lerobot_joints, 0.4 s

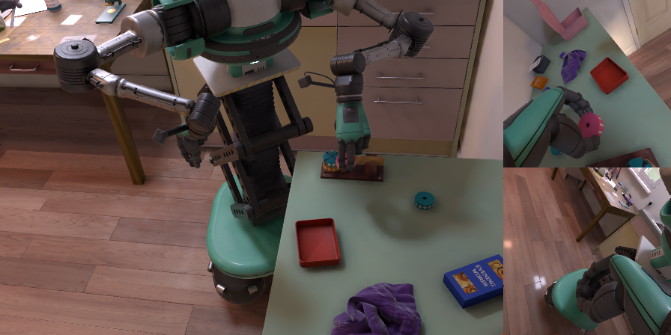R joints 117 67 -115 113 117 -109 -141, 340 -301 140, 2 0 -100, -99 -12 -2, 18, tips 15 31 123, 23 64 125, 6 64 125, -11 43 56, -22 42 51. L joints 67 36 -63 113 45 -78 41, 501 26 118, 0 0 -100, -89 45 0, 36, tips 15 -22 124, 23 -72 125, 6 -73 125, -10 -41 57, -22 -41 52. Torso joints 235. Base. Camera 1335 -498 993, -70 24 -67, 41 91 -10
{"right_j1.pos": 117.3, "right_j2.pos": 66.8, "right_j3.pos": -115.0, "right_j4.pos": 112.9, "right_j5.pos": 116.7, "right_j6.pos": -109.2, "right_j7.pos": -140.6, "right_grip.pos": 19, "right_thumb_x.pos": 15.1, "right_thumb_y.pos": 30.7, "right_thumb_z.pos": 123.4, "right_index_x.pos": 23.5, "right_index_y.pos": 64.2, "right_index_z.pos": 124.8, "right_middle_x.pos": 6.2, "right_middle_y.pos": 63.8, "right_middle_z.pos": 124.6, "right_ring_x.pos": -10.5, "right_ring_y.pos": 42.6, "right_ring_z.pos": 56.0, "right_little_x.pos": -22.0, "right_little_y.pos": 42.0, "right_little_z.pos": 51.2, "left_j1.pos": 66.9, "left_j2.pos": 36.2, "left_j3.pos": -63.4, "left_j4.pos": 113.5, "left_j5.pos": 45.1, "left_j6.pos": -77.7, "left_j7.pos": 41.3, "left_grip.pos": 37, "left_thumb_x.pos": 15.4, "left_thumb_y.pos": -21.7, "left_thumb_z.pos": 124.4, "left_index_x.pos": 23.4, "left_index_y.pos": -72.1, "left_index_z.pos": 125.0, "left_middle_x.pos": 6.1, "left_middle_y.pos": -73.2, "left_middle_z.pos": 124.9, "left_ring_x.pos": -9.7, "left_ring_y.pos": -41.4, "left_ring_z.pos": 57.2, "left_little_x.pos": -21.6, "left_little_y.pos": -41.0, "left_little_z.pos": 51.8, "t1.pos": 235.0, "forward.pos": 0.0, "left.pos": 0.0, "turn_left.pos": 0.0}

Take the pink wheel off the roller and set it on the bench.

{"right_j1.pos": 117.3, "right_j2.pos": 66.9, "right_j3.pos": -115.0, "right_j4.pos": 112.9, "right_j5.pos": 116.7, "right_j6.pos": -109.2, "right_j7.pos": -140.6, "right_grip.pos": 4, "right_thumb_x.pos": 17.3, "right_thumb_y.pos": 50.1, "right_thumb_z.pos": 117.4, "right_index_x.pos": 22.6, "right_index_y.pos": 54.3, "right_index_z.pos": 121.9, "right_middle_x.pos": 6.0, "right_middle_y.pos": 55.2, "right_middle_z.pos": 121.4, "right_ring_x.pos": -10.7, "right_ring_y.pos": 42.9, "right_ring_z.pos": 55.6, "right_little_x.pos": -21.3, "right_little_y.pos": 41.1, "right_little_z.pos": 52.1, "left_j1.pos": 63.6, "left_j2.pos": 32.7, "left_j3.pos": -65.9, "left_j4.pos": 103.4, "left_j5.pos": 40.6, "left_j6.pos": -69.6, "left_j7.pos": 37.9, "left_grip.pos": 22, "left_thumb_x.pos": 16.5, "left_thumb_y.pos": -38.1, "left_thumb_z.pos": 121.1, "left_index_x.pos": 22.4, "left_index_y.pos": -63.7, "left_index_z.pos": 123.2, "left_middle_x.pos": 6.1, "left_middle_y.pos": -64.6, "left_middle_z.pos": 122.6, "left_ring_x.pos": -9.7, "left_ring_y.pos": -41.9, "left_ring_z.pos": 56.5, "left_little_x.pos": -21.1, "left_little_y.pos": -40.6, "left_little_z.pos": 52.2, "t1.pos": 235.0, "forward.pos": 0.0, "left.pos": 0.0, "turn_left.pos": 0.0}
